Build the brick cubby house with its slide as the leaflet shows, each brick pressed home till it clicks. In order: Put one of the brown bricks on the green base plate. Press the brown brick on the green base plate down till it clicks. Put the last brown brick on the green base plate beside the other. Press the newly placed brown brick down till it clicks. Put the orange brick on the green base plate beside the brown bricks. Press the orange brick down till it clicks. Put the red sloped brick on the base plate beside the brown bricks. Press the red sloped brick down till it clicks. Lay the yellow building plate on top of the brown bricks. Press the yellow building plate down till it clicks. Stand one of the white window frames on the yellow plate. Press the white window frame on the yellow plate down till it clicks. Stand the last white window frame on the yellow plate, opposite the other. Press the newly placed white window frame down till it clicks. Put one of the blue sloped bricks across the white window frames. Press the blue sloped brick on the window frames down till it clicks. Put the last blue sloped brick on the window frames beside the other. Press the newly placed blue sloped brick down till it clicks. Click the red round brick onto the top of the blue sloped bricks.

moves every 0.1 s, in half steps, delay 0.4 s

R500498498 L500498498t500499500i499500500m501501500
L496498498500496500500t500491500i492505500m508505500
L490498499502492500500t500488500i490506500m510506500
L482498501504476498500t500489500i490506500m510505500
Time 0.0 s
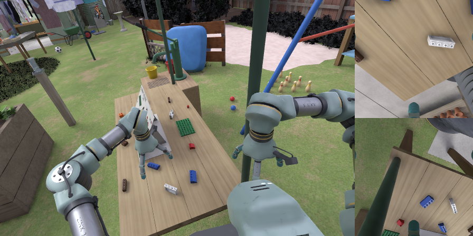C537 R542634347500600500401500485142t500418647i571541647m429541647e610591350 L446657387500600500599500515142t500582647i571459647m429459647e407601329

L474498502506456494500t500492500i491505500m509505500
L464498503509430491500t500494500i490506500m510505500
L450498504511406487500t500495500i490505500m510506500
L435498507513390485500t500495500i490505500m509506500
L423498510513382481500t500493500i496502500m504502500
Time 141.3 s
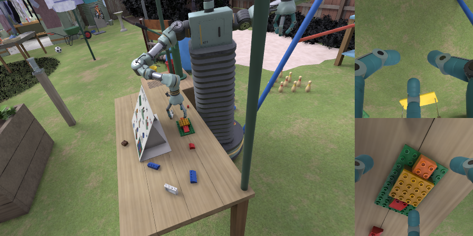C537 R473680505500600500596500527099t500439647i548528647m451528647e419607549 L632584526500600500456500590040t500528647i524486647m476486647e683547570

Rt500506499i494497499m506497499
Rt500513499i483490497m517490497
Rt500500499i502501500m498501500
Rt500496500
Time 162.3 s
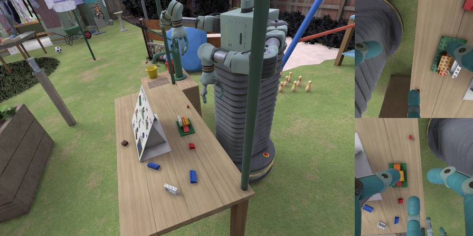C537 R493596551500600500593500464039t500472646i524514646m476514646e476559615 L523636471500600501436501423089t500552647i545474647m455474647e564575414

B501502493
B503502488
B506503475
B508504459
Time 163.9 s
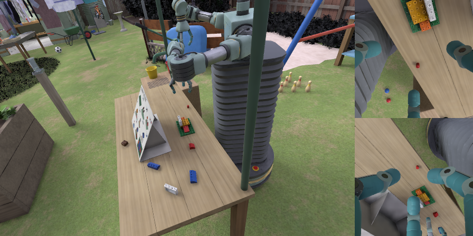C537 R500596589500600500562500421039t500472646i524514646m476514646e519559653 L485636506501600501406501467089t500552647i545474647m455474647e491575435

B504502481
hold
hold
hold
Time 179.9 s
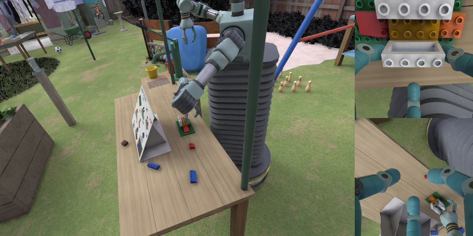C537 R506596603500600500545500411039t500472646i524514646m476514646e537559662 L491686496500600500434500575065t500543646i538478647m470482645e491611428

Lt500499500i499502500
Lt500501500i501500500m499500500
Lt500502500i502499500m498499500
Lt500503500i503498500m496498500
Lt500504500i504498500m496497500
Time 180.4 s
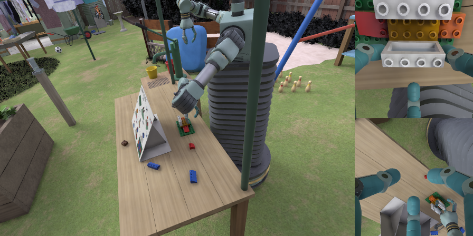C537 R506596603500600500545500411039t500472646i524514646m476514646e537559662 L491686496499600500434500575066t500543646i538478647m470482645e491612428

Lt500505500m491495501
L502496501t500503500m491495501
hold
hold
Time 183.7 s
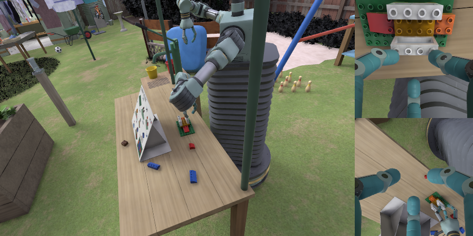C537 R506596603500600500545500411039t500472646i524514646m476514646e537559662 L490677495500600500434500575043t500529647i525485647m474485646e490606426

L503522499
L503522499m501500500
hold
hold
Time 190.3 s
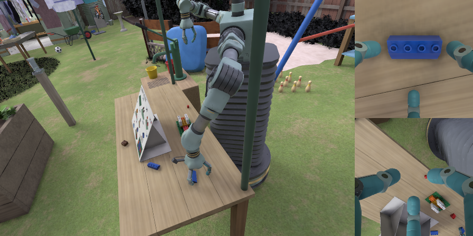C537 R506596603500600500545500411039t500472646i524514646m476514646e537559662 L492695391500600500450500587089t500552647i545474646m455474647e530575394

hold
L502498501
hold
hold
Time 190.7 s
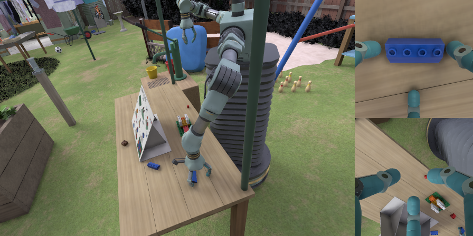C537 R506596603500600500545500411039t500472646i524514646m476514646e538559662 L492697391500600500450500586089t500552647i545474646m455474647e528577395

Lt500496500i496502500m504502500
Lt500488500i489506500m510506500
Lt500488500i489506500m510506500
Lt500497500i496503500m504503500
Lt500497499i496504499m504503499
Lt500495499i494506499m505503499
Lt500494499
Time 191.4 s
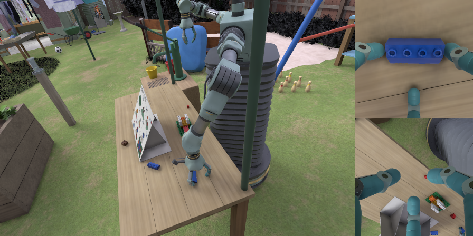C537 R506596603500600500545500411039t500472646i524514646m476514646e537559662 L492697391500600500450500586075t500545647i539477646m461477647e528577395

hold
hold
L504494502
L504492502
L503486504
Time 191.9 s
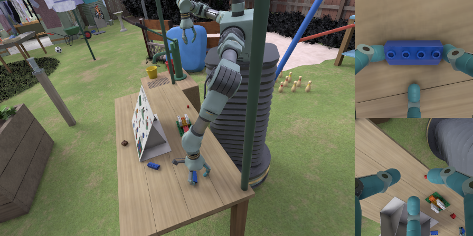C537 R506596603500600500545500411039t500472646i524514646m476514646e537559662 L492697391500600500450500586066t500543646i537477646m468482646e528577395

L502480505500502500500
L505468518500506500500
L509454533500512500500i496507499
L513442568500528500500
L515434600500544500500
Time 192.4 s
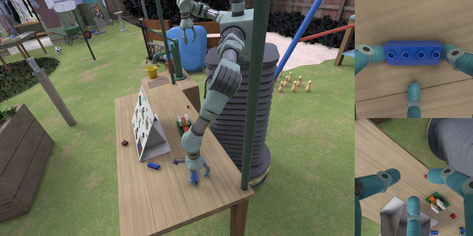C537 R506596603500600500545500411039t500472646i524514646m476514646e537559662 L492696391500600500450500587066t500543646i537477646m468482646e529577395

L513434628500556500500
L512440645500562500500
L506448653500564500500
L502456656500566500500
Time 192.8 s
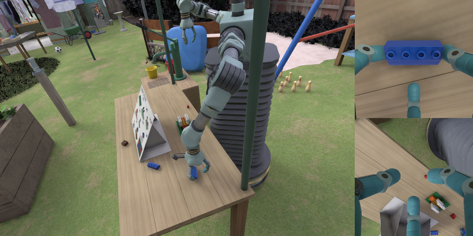C537 R506596603500600500545500411039t500472646i524514646m476514646e538559662 L493691395500600500454500589066t500543646i537477646m468482646e532573394

L497462658502566501500
L493466660502566501500
L487468660502566501500
L482470662500566500500
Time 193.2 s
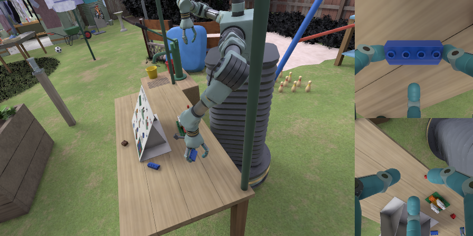C537 R506596603500600500545500411039t500472646i524514646m476514646e537559662 L495682415500600500483500599066t500543646i537478646m468482646e534569393

L476472659499566502500
L474474660500564500500e391592557
L468476657500564500500e380586572
L464480653500562500500
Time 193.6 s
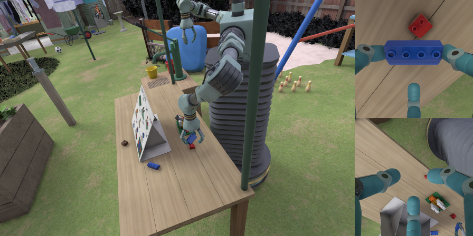C537 R506596603500600500545500411039t500472646i524514646m476514646e537559662 L494677439500600500517500599066t500543646i537478646m468482646e528575395

L462484637500558500500
L465488616500550500500
L473492587500538500500
L481498560500526500500
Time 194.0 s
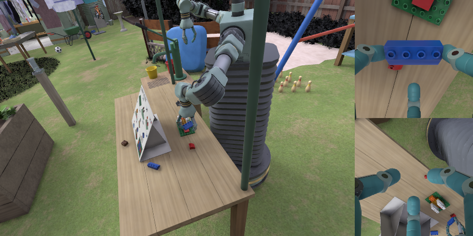C537 R506596603500600500545500411039t500472646i524514646m476514646e537559662 L490674462500600500549500587066t500543646i537478646m468482646e513588402

hold
L497500516501508503500
hold
hold
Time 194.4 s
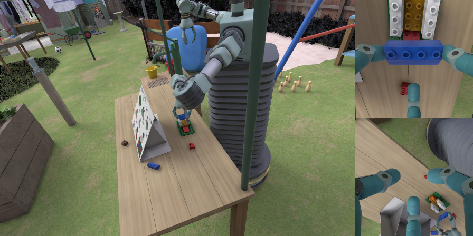C537 R506596603500600500545500411039t500472646i524514646m476514646e537559662 L483672483500600500573500569066t500543646i537478646m468482646e495597416

hold
L502498501500500500500
hold
L500502500
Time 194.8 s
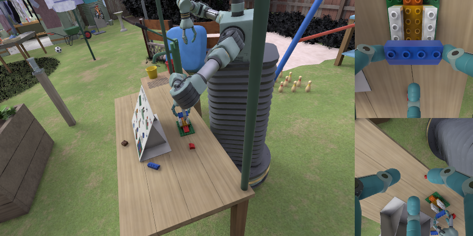C537 R506596603500600500545500411039t500472646i524514646m476514646e537559662 L482672485500600500576500565066t500543646i537478646m468482646e494598418

L500506500i497507500
L500512500
L500518500
L500520500
L502520501
L503516499i494506499
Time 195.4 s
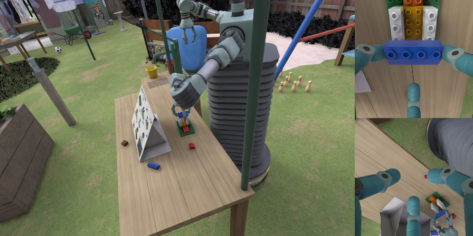C537 R506596603500600500545500411039t500472646i524514646m476514646e537559662 L482673485500600500576500565066t500543646i537478646m468482646e494598418

L502512501
L502508501
L502506501
L503504499
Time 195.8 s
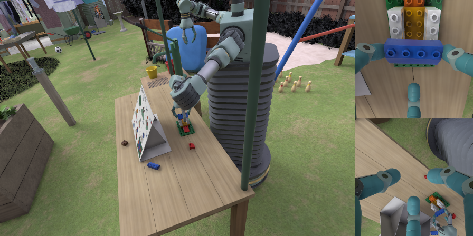C537 R506596603500600500545500411039t500472646i524514646m476514646e537559662 L482676485500600500576500565067t500543646i539478647m468482646e494600418

L503504499
hold
hold
hold
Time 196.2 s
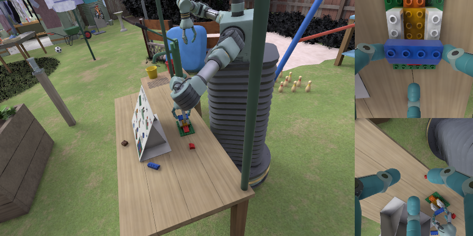C537 R506596603500600500545500411039t500472646i524514646m476514646e537559662 L482678486500600500576500565067t500543646i538478647m468482646e494601419

L503498499500498500500
hold
L505498498500496500500
L505498498500496500500
hold
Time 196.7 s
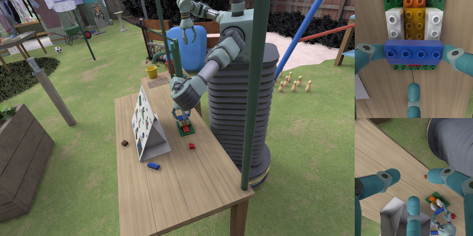C537 R506596603500600500545500411039t500472646i524514646m476514646e537559662 L482678486500600500576500565067t500543646i538478647m468482646e494601419

L503500499
hold
hold
hold
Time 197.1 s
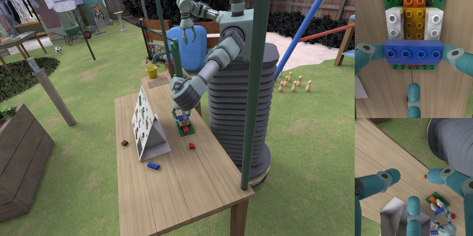C537 R506596603500600500545500411039t500472646i524514646m476514646e537559662 L482678485500600500575500567067t500543646i538478647m468482646e494601418

Lt500497500i497503499
Lt500501500i500500501
Lt500502500i501499500m499499500
Lt500503500i502499500m497498500
Lt500503500i503498500m496498500
Lt500505500i505498500m491495501
Lt500503500i503499500m492495501
Lm494496500
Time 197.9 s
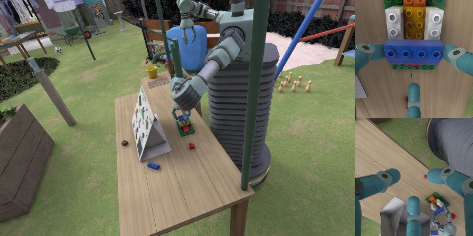C537 R506596603500600500545500411039t500472646i524514646m476514646e537559662 L482679485500600500574500567069t500545647i539477647m468482646e495601418

Lm497498500
hold
L503492499
L503482499
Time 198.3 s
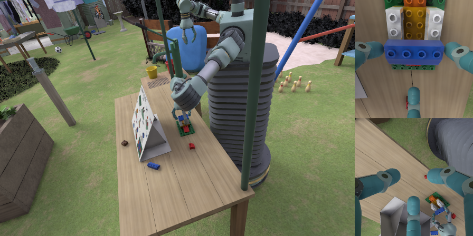C537 R506596603500600500545500411039t500472646i524514646m476514646e537559662 L482679485500600500574500567081t500549647i543476647m460477647e495601418

L503472499498502499500
L503466499
L503466499
L503470499500502500500
L503476499
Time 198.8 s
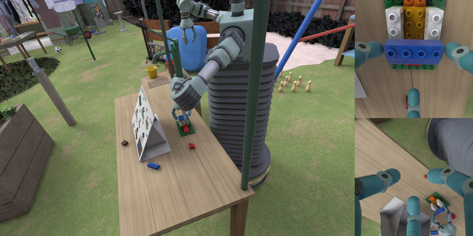C537 R506596603500600500545500411039t500472646i524514646m476514646e537559662 L482678485500600500574500567082t500549647i543476647m458476647e495601418

hold
hold
hold
hold
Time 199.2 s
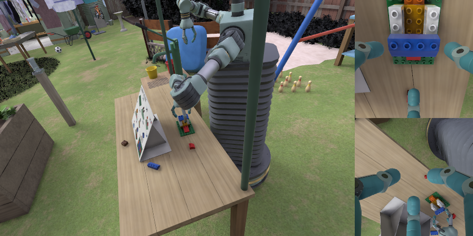C537 R506596603500600500545500411039t500472646i524514646m476514646e537559662 L482673485500600500575500566082t500549647i543476647m458476647e494598417

L501498503t500496500i496502499m504502500
L501498507t500488500i490506499m510506500
L500498509500502500500t500488500i490506500m510506500
L500498509t500488500i490506500m510506500
L500498509t500488500i490506500m510506500
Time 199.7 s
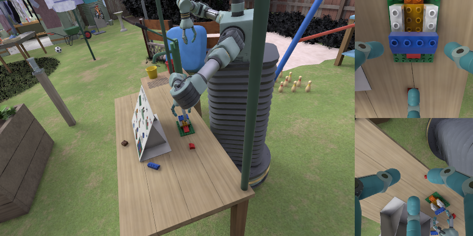C537 R506596603500600500545500411039t500472646i524514646m476514646e537559662 L482672485500600500575500566082t500549647i543476647m458476647e494598417

L500498509t500499500i498501500m502501500
L499498511t500499500i498501500m502501500
L500498509t500499500i498501500m501501500
L501498507m502502500
